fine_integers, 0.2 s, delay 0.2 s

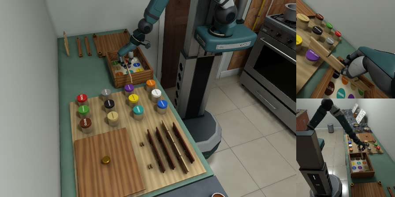R 88 -547 138, -1 0 -100, 4 -100 0, 2, tips 15 37 124, 24 53 126, 7 54 125. Base. Camera 1007 -631 767, -70 16 -70, 22 98 1
8828,-54717,13817,31393,554,-114,152,1529,3719,12413,2431,5332,12593,662,5410,12527,0,0,0

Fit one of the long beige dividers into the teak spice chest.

8830,-54714,13828,31393,561,-108,0,1606,4084,12313,2363,5135,12584,635,5239,12476,-8811,-33,70
